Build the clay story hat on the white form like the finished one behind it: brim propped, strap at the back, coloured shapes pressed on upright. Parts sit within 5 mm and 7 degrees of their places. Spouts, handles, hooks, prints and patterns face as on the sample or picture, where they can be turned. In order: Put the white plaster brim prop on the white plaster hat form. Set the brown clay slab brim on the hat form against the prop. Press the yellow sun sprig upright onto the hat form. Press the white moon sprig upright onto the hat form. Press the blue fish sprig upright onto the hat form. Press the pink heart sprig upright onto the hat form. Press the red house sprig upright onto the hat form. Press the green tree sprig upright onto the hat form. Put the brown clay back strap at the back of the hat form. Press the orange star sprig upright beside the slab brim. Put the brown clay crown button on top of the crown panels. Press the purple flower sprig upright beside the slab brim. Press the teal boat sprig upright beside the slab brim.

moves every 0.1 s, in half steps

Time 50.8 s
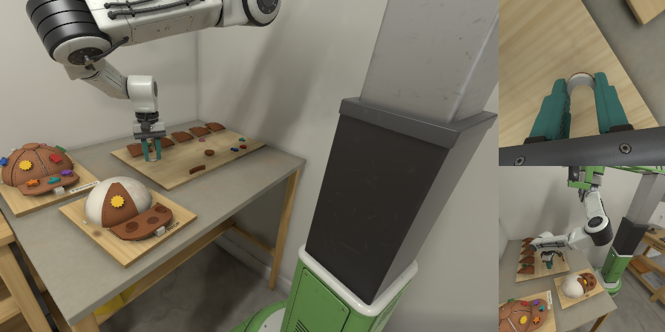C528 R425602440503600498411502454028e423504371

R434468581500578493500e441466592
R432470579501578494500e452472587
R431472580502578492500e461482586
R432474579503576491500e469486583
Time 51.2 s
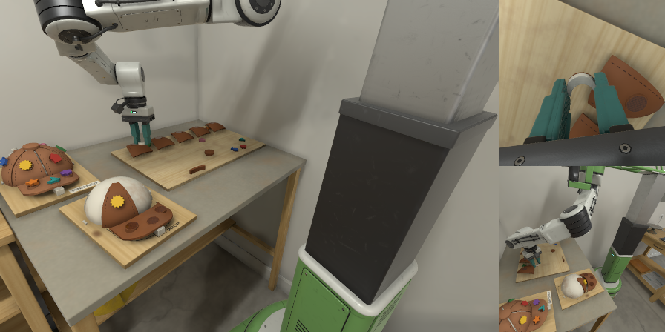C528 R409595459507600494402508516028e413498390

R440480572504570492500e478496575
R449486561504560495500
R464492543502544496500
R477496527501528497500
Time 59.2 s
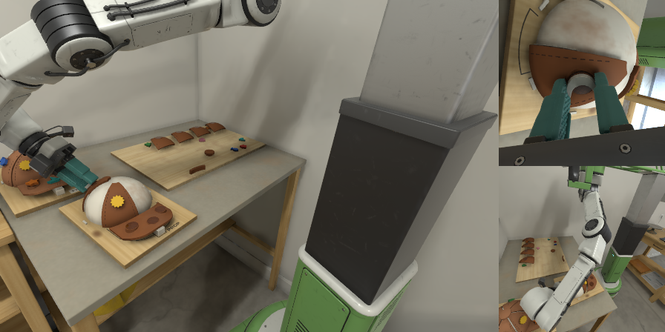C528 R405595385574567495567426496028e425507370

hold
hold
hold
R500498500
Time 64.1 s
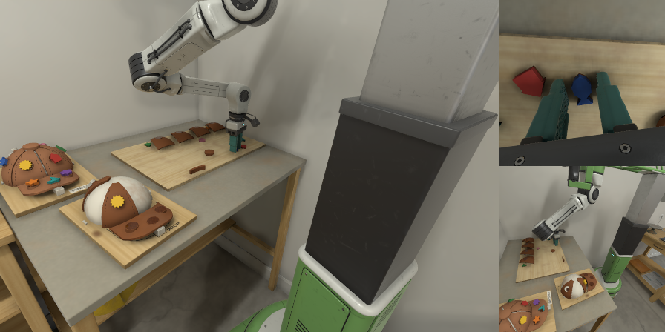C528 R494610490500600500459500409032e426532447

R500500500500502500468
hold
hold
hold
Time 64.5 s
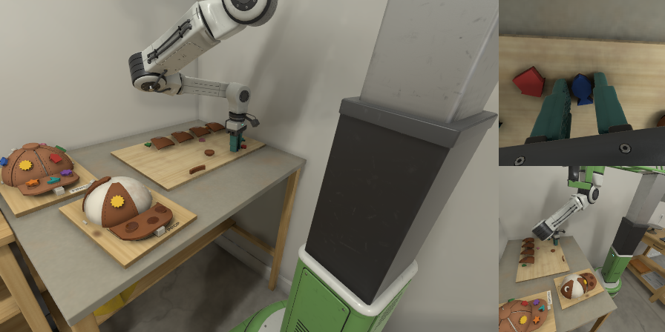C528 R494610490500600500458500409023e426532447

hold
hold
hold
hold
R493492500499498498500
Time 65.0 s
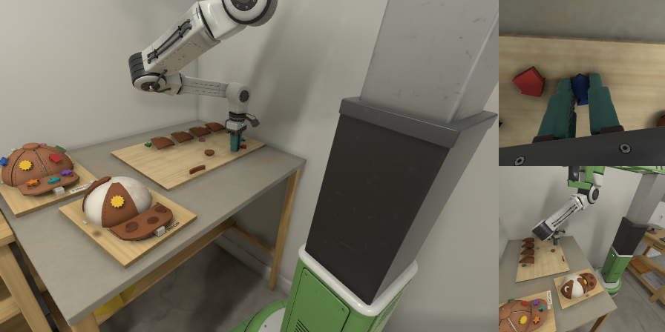C528 R494610490500600500458500409018e426532447

R479486502499494498500e486484493
R453480502499484498500
R429474502497470499500
R408470503496458498500
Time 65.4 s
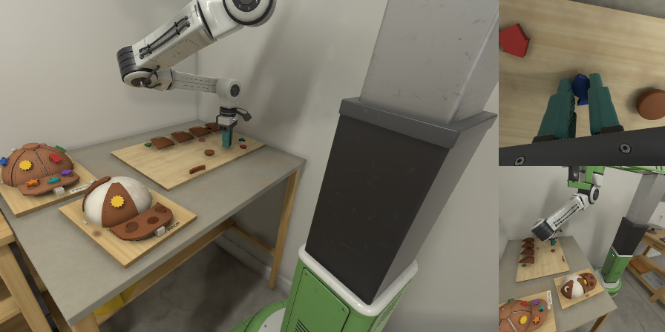C528 R483605490501600499473499404018e421528441

R395470505496450498500e470472426
R390472504496446498500e473470427
R390472504496446498500e480474434
R388474505496448498500e485478442
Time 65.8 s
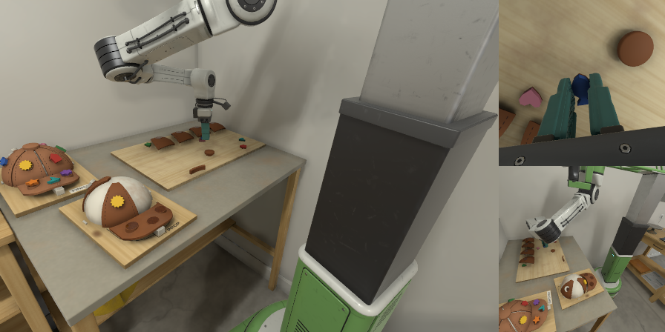C528 R463600491504600497507497400018e416522426

R388474505494448499500
R388476505494446499500
R388478505494446499500
R387480504493448500500e494484480
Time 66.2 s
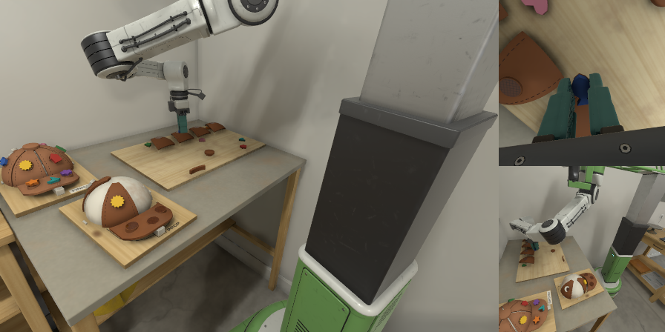C528 R436594493507600495548492413018e414519417

R390480504494448502500e492480491
R400484505494452502500
R413488503496458501500
R437494503496470501500
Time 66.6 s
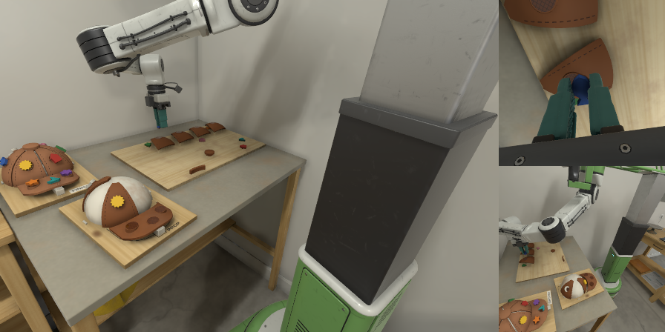C528 R418591493509599493572489432018e413516416

R462498501498482501500
R482498502498492501500
hold
R500500500
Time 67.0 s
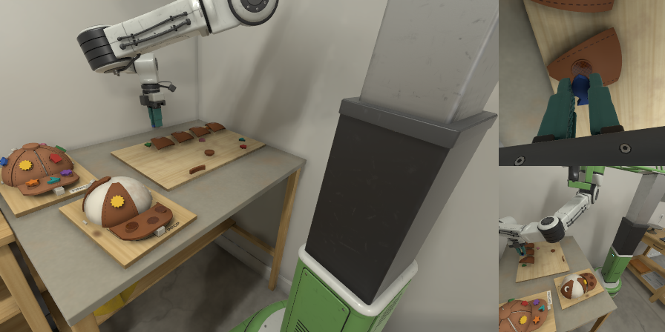C528 R412591494509599493578488438018e413516417

hold
hold
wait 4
R503512501
R503526498500502500500
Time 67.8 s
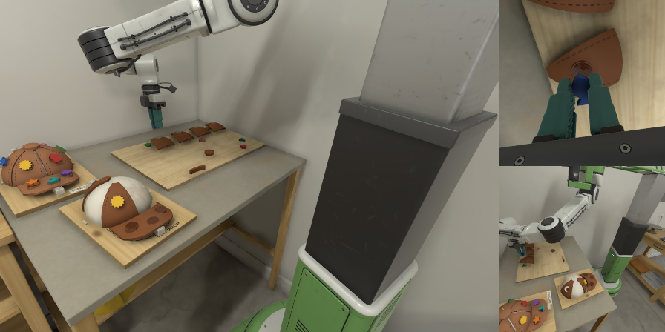C528 R413592494509599493578488438018e413516417

R505542497e507516503
R505548497501502502500e508518504
R503542498501502502500
R503530498
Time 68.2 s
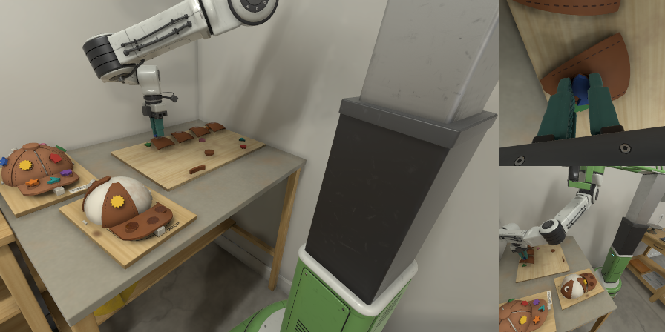C528 R414602493509599493577489437018e415520418

R502520499
R502520499
R502524496
R502528496
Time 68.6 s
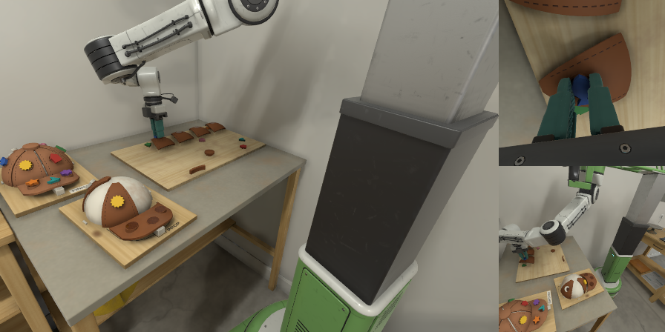C528 R414603493509599493577489437018e415521418

R501520497
R501508497
R500490500
R500472500
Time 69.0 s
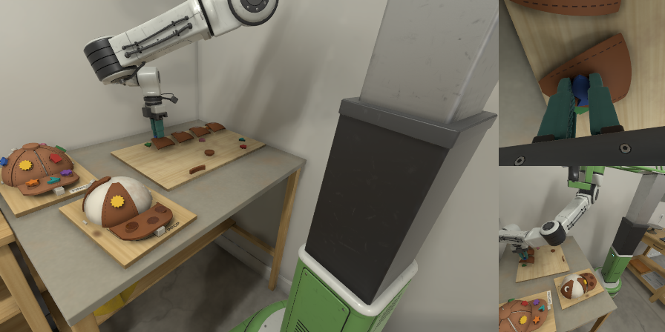C528 R414602493509599493577489437018e415522418

R500462500e489476498
R500468500
R500482500
hold
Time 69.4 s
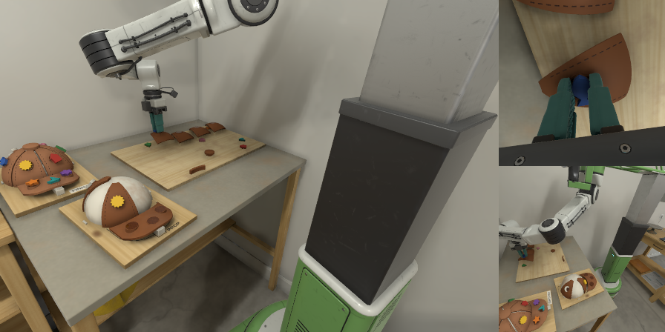C528 R414596493508599493577489437018e414518417

hold
hold
R501492490
R500484478502504499500
R498474458507510496500
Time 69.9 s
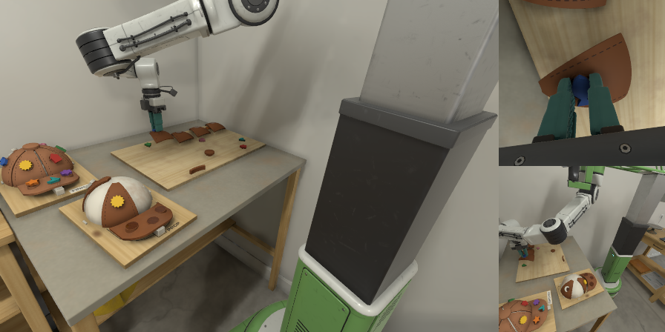C528 R413595491508599493576489436018e413517415

R498464439512518492500
R497456420518526491500
R498454410521532491500e524480378
R498454403522534493500e534476374
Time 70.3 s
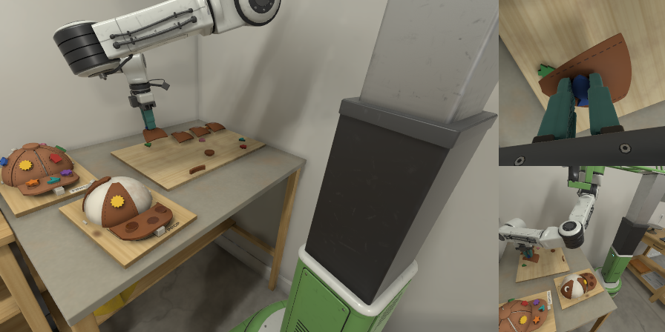C528 R413585473514599505560495420018e416514393

R498456403522534493500e546482378
R498458400523532492500e556484383
R498460400524532493500
R498462400524532496500
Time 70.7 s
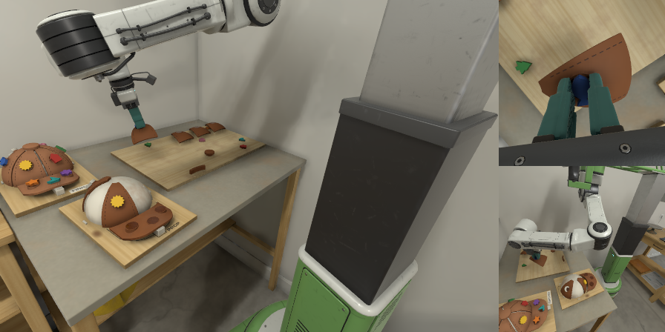C528 R412577452521596518540508409018e428511368

R497466398525534498500
R496468397526532499500
R496472397526532499500
R498476396526532499500e577494439
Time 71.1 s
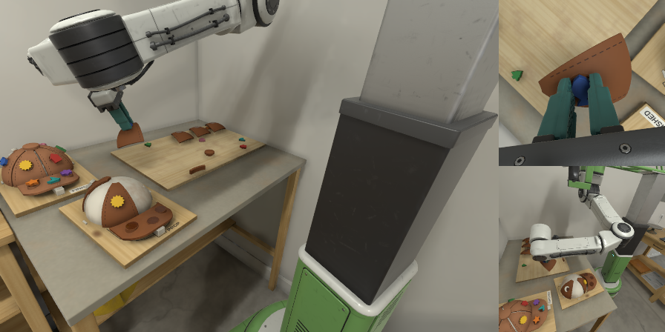C528 R412570430527591530518526405018e445510350

R498480396527532501500
R497484394527530504500
R498488396529530504500
R499494395529530504500
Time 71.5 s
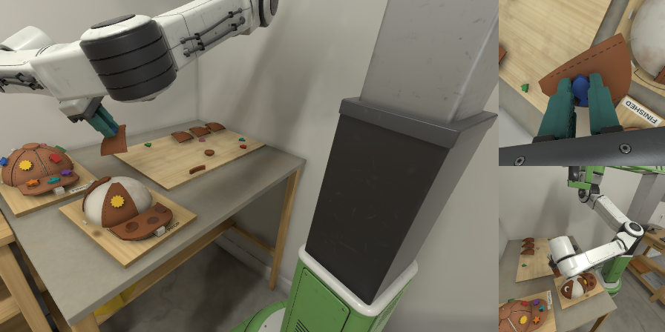C528 R411567408533584542498546411018e461511341

R499502395528530506500
R498512396529528507500e534508489
R499522397530528509500e523510494
R501536401530526509500e511518502
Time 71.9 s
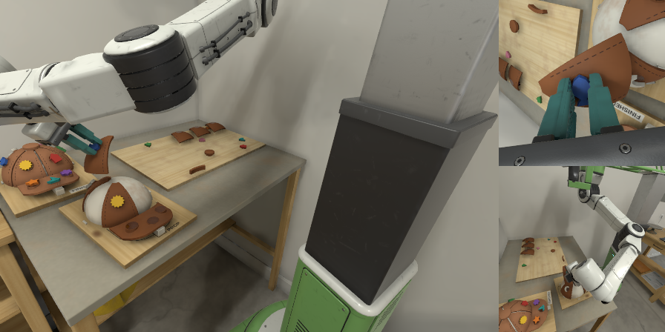C528 R411570388537577552480561423018e468514338

R502548410530526509500e498524511
R502554427527522508500e488526518
R501554444523518509500e480524521
R501544466516514509500e482518517
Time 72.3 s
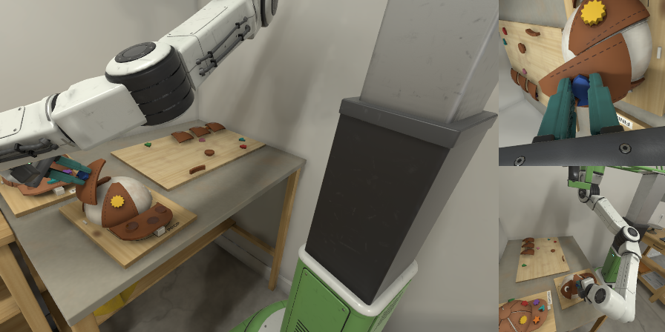C528 R411581371542567561465574443018e467519341

R501530480509510506500
R501516494
hold
R500500500500500500500
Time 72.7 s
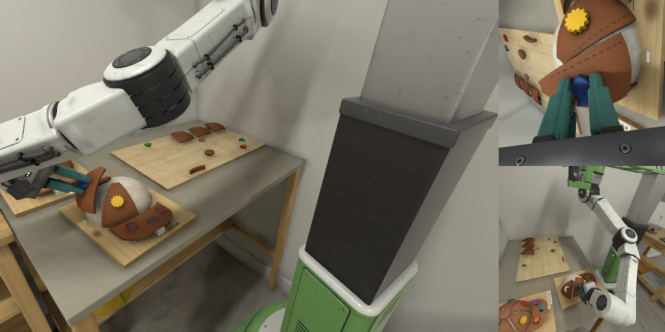C528 R412584370542566561461575446018e465521343

hold
hold
hold
R500508500
R499518498
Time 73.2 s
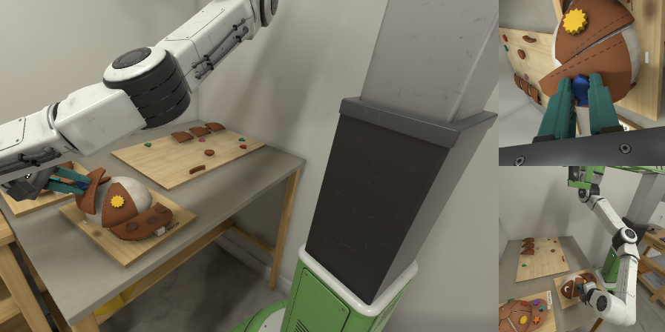C528 R411585370542566562461575446018e465521343

R500530500
R499536503
R502534506
R506526508
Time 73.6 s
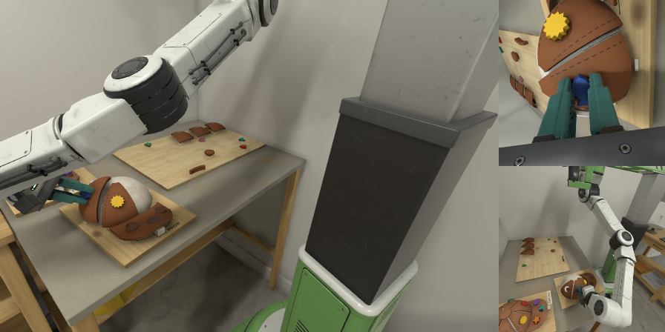C528 R412592370543566562461575446018e463524346

R507516507
R503510505
R501508502
R499508498
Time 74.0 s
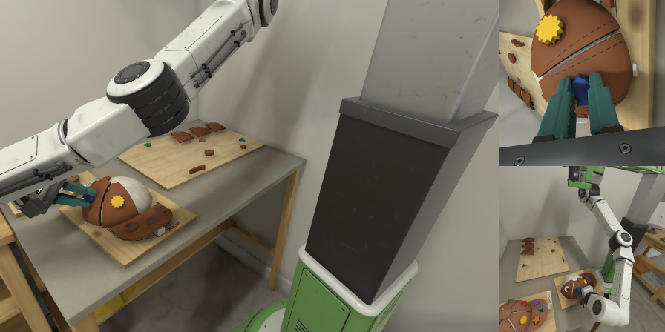C528 R412595371543566561461575446018e463526347

hold
R500502500
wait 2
R500502500500500500512
hold
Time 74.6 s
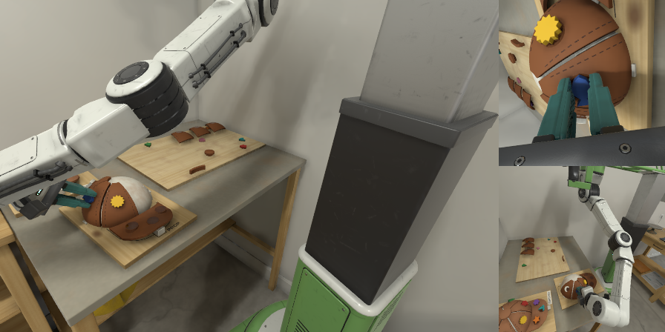C528 R412595371543566562462575446018e463526347

hold
hold
hold
hold
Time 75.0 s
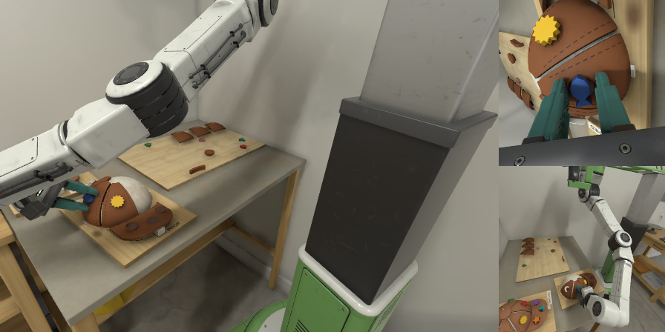C528 R412595371543566562462575446030e463526347

R498494497
R493488490
R493476490498500501511
R497462499498502504500e511478481
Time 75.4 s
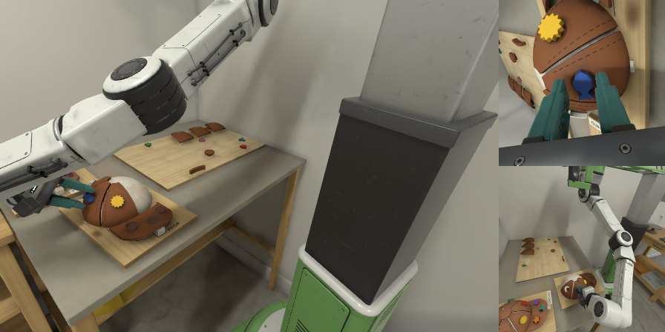C528 R411592370542567561461574446030e462525347

R502442511498504508500e526470471
R506422520497508514500
R509406532497512517500
R513402544495512518500
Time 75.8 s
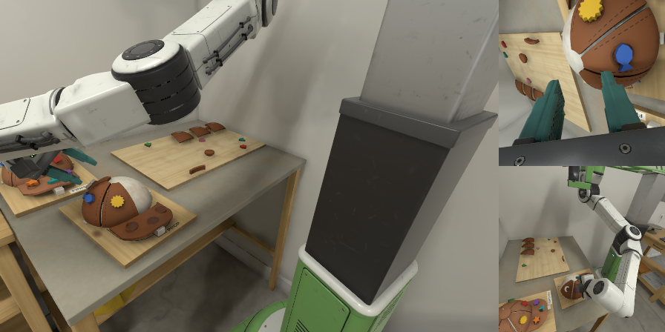C528 R412575375539573557450568447041e469518340

R518408555495514518500e533464473
R521416568495514518500e524468479
R525428577495514518500e517476486
R527440588497514517500e509486492
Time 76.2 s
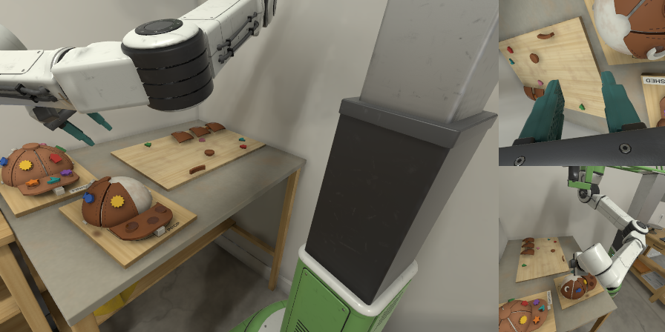C528 R417559389534580549436558450041e475511335

R530454595497514517500e496490498
R532468601494516516500
R534480605494516516500
R534492605494516516500
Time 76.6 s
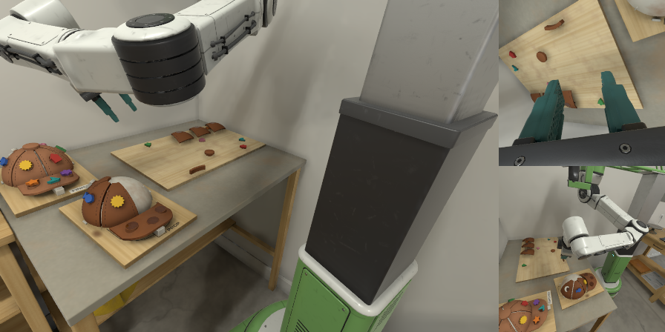C528 R424553411529586542424548455041e473510336

R534502605494516516500
R534510605494516516500e443508526
R536516604494516513500e433508533
R536522604493516514500e422510542
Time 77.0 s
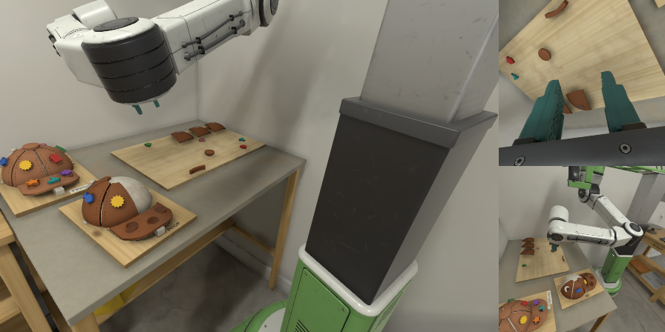C528 R431555433524591534415537462041e461512341

R535528602493516514500e414514555
R533532600493516514500
R532536599493518514500
R532540599492518513500
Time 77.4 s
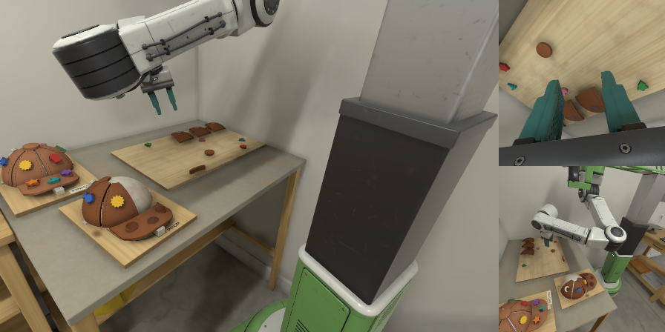C528 R437561451519595527408526470041e442515355

R533542596492518513500
R532546594492516513500
R532550594490516514500
R532552594489518512500
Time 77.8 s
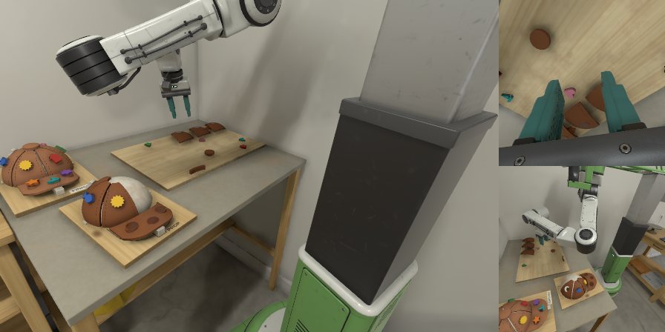C528 R445573474512598517403515482041e425521380

R532554591491518511500
R531556590491518511500
R530558588491518511500
R529560586491518511500
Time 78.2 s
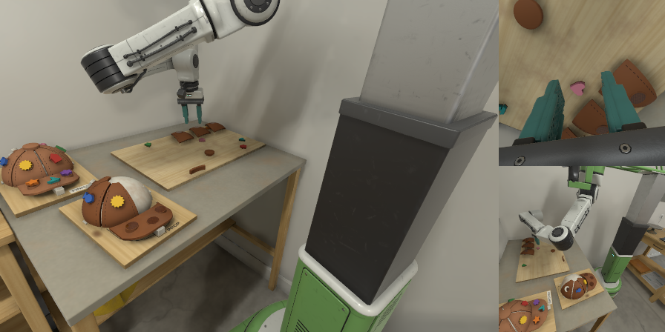C528 R451585493506600508400506495041e418526408

R527560580489518509500e502514621
R523556571489516509500e507510608
R517546554493512507500e511510582
R512532535496508505500
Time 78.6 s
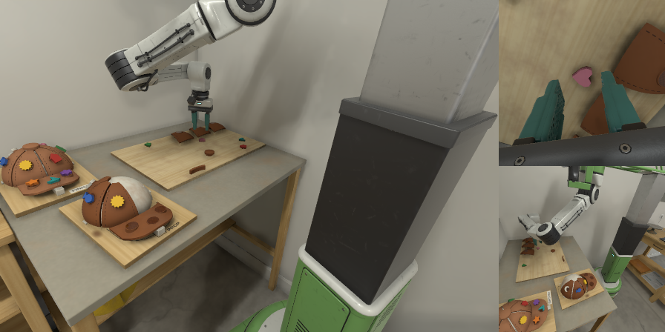C528 R456595506501600501400501504041e420529431

R505516518
R503506508500502500500
R500500500
hold
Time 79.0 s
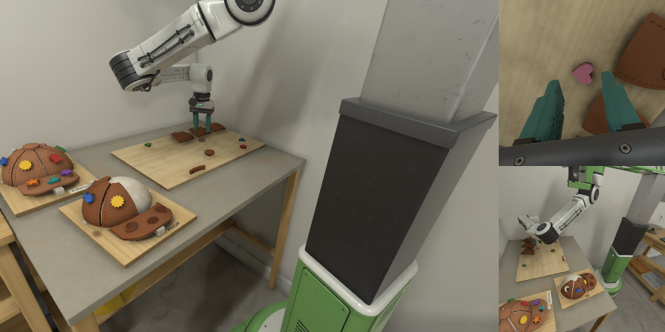C528 R456598508500600500400500506041e421530434

hold
hold
hold
R500512500
R500526500
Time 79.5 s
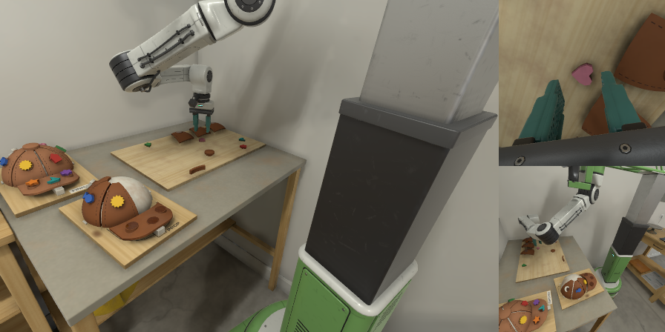C528 R456599508500600500400500506041e421530434

R500542500
R500548500
R502544499
R502534499
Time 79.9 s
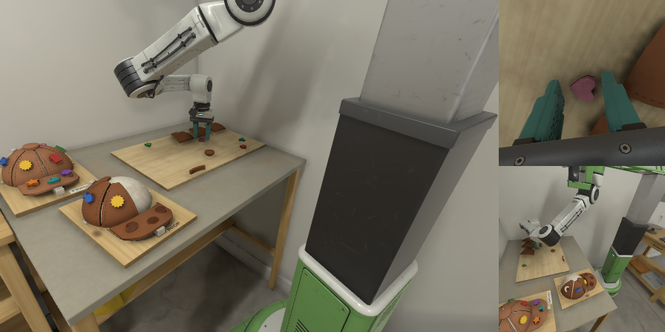C528 R456608508500600500400500506041e423534433

R500518500
hold
hold
R500498500500502500460
hold
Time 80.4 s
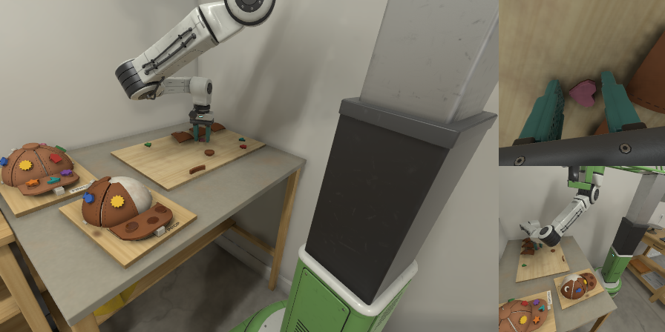C528 R456610508500600500400500507041e424535433

hold
hold
hold
hold
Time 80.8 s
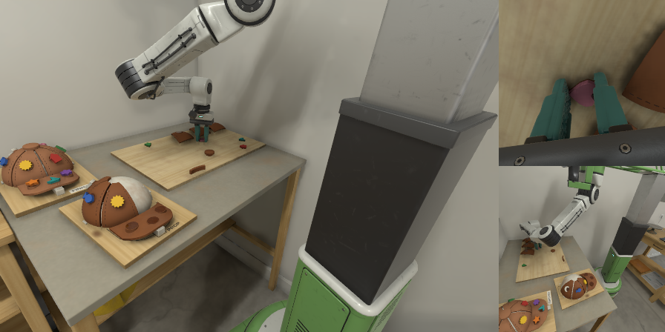C528 R456610508500600500400500507027e424535433

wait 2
R501490504
R502480513500502500500
R503464529499508498500
R504450545498514497500e491468552
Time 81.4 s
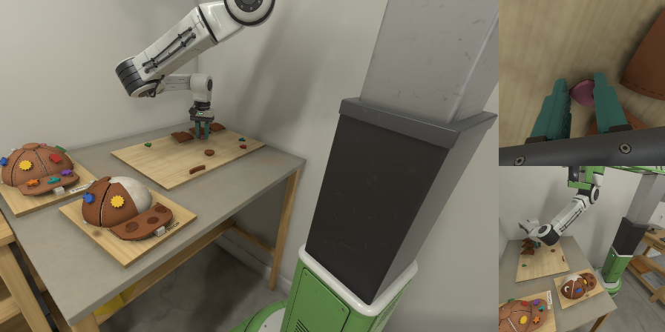C528 R456606511501600500400501509027e423533436

R505440564497520495500
R506438578497524495500
R507444587497526495500
R508450591497526495500
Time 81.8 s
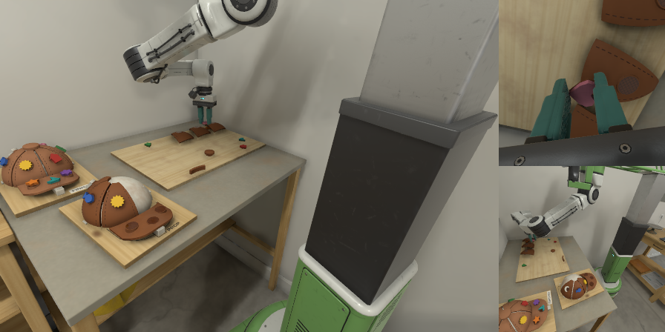C528 R457594526504600496403505526027e424525453

R508460598498522494500
R509472600498516494500
R508492588498510494500
R508510574499506496500
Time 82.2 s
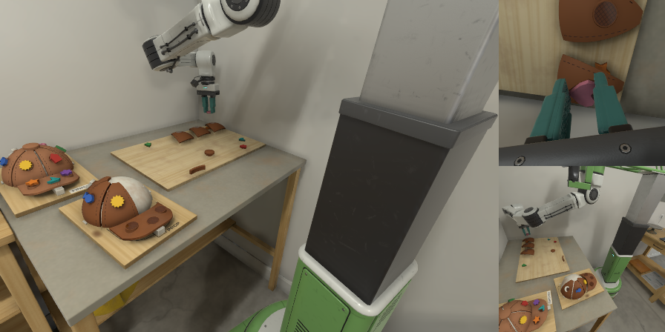C528 R459588544508600494408509537027e432519472

R506518549499504498500
R503518527499502498500
R499512510
hold
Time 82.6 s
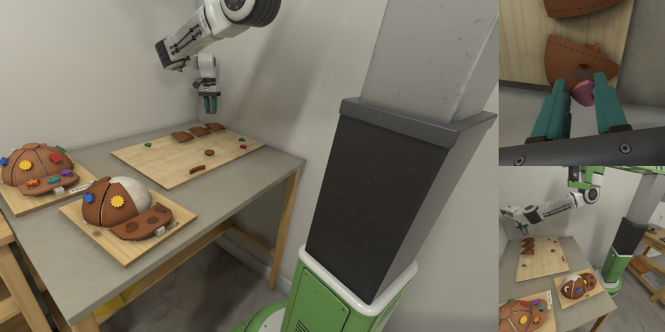C528 R460591554510599492409512539027e437519478

hold
hold
R502512499e501498502
R503526498
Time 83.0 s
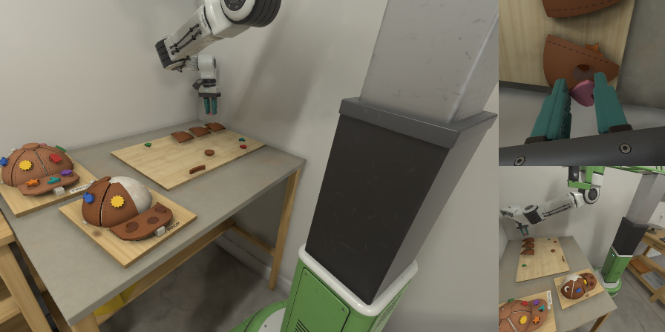C528 R460593554510599492409512539027e437519479

R503540498
R504548495501502502500
R504544495
R503532498
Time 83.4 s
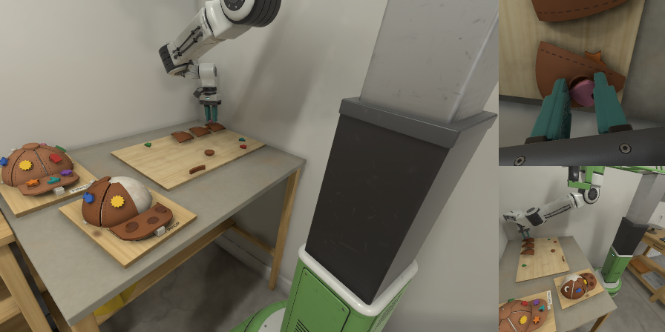C528 R461601553509599493409511540027e440523479

R503522498
R502518499500500500500
R503524498
R503528498
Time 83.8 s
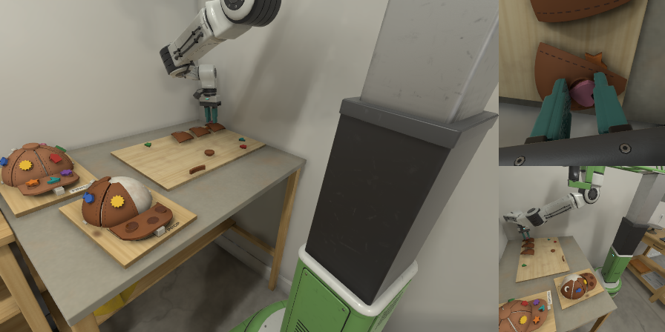C528 R461603553510599493409512540027e441524479

R502520499
R502506499
R500490500
R500472500
